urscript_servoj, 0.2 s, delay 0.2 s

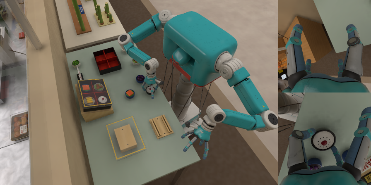R joints 66 28 -73 117 63 -88 124, 336 -29 34, 11 12 -99, 90 -43 5, 62, tips 0 -39 123, 95 0 109, 0 36 123, -96 0 109. L joints 3 70 9 130 -128 87 -56, 414 467 154, 57 16 -81, 5 -99 -16, 126, tips 0 73 123, 73 0 123, 0 -73 123, -73 0 123. Torso joints 465. Base. Camera 805 621 1107, -29 -51 -81, -84 54 -3
servoj([1.1595, 0.4897, -1.2743, 2.0410, 1.0908, -1.5331, 2.1664]) # right
rq_move(130) # right
set_thumb([0.000, -0.039, 0.123]) # right
set_index([0.095, 0.000, 0.109]) # right
set_middle([0.000, 0.036, 0.123]) # right
set_ring([-0.096, 0.000, 0.109]) # right
servoj([0.0448, 1.2247, 0.1524, 2.2720, -2.2285, 1.5227, -0.9821]) # left
rq_move(0) # left
set_thumb([0.000, 0.073, 0.123]) # left
set_index([0.073, 0.000, 0.123]) # left
set_middle([0.000, -0.073, 0.123]) # left
set_ring([-0.073, 0.000, 0.123]) # left
set_torso([0.465])
set_base([0.000, 0.000, 0.0000])

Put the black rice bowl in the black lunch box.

servoj([1.1685, 0.4950, -1.2608, 2.0503, 1.1076, -1.5442, 2.1689]) # right
rq_move(163) # right
set_thumb([0.000, -0.027, 0.120]) # right
set_index([0.087, 0.000, 0.116]) # right
set_middle([0.000, 0.020, 0.119]) # right
set_ring([-0.088, 0.000, 0.115]) # right
